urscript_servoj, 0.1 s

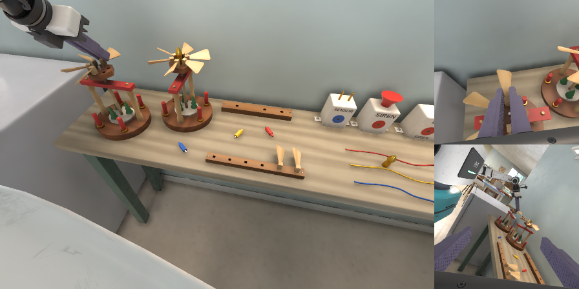R joints -6 51 34 108 -37 94 -85, 327 -279 264, 8 99 -7, 90 -4 43, 128. L joints 96 93 -78 104 -102 69 24, 504 547 224, 64 14 -75, 20 -98 -1, 11. Torso joints 261. Base. Head 24 49. Camera 141 33 467, 60 27 -75, 41 -91 0
servoj([-0.1039, 0.8912, 0.5854, 1.8765, -0.6544, 1.6368, -1.4783]) # right
rq_move(0) # right
servoj([1.6670, 1.6198, -1.3622, 1.8185, -1.7884, 1.2090, 0.4197]) # left
rq_move(234) # left
set_torso([0.261])
set_base([0.000, 0.000, 0.0000])
set_head([0.4266, 0.8492])

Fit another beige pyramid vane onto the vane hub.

servoj([-0.1044, 0.8910, 0.5864, 1.8773, -0.6544, 1.6367, -1.4780]) # right
servoj([1.6575, 1.5955, -1.3509, 1.8627, -1.9044, 1.2696, 0.6215]) # left
rq_move(255) # left
set_base([0.000, 0.000, 0.0003])
